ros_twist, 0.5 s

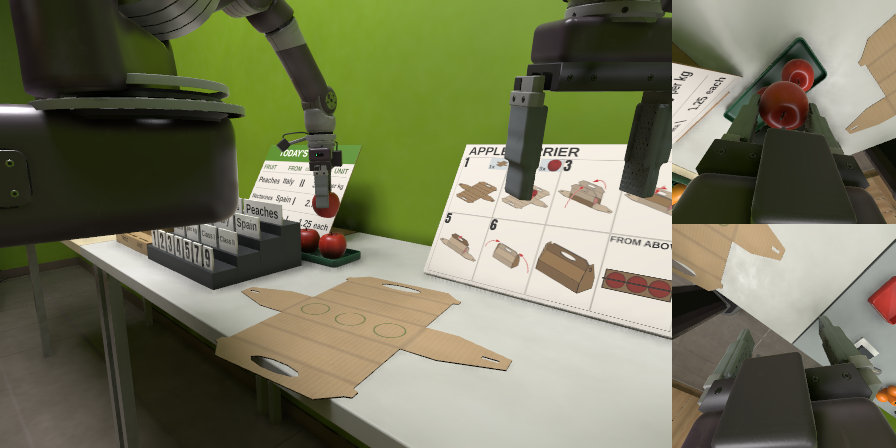R 373 -323 241, 7 12 -99, 87 -50 0, 94. L 525 323 140, 3 -1 -100, -62 -78 -1, 64. Base. Camera 6 -500 277, 55 81 -20, 83 -56 -1

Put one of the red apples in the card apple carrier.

right_twist: {linear: {x: 0.000, y: -0.001, z: 0.000}, angular: {x: 0.00, y: 0.00, z: 0.00}}
right_gripper: {position: 0.094}
left_twist: {linear: {x: -0.044, y: -0.231, z: -0.014}, angular: {x: -0.01, y: -0.01, z: 0.00}}
left_gripper: {position: 0.062}
cmd_vel: {linear: {x: 0.000, y: 0.000}, angular: {z: 0.000}}
